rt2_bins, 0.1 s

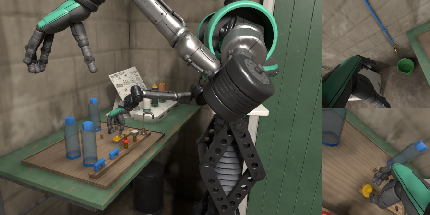R 471 -155 67, 1 0 -100, 94 -33 1, 27, tips 15 26 124, 24 68 125, 6 68 125, -10 41 66, -22 39 60. L 418 426 462, 0 0 -100, -100 0 0, 96, tips 15 12 123, 21 -106 124, 4 -106 125, -13 -107 122, -28 -104 102. Base. Camera 173 944 542, 7 -95 -30, -100 -8 1

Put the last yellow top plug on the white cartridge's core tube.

0 128 128 123 128 128 128 195 128 130 128 128 126 128 128 126 128 128 128 128 128 128 128 128 128 128 128 128 128 0 128 128 128 128 128 128 128 128 128 128 128 128 128 128 128 128 128 128
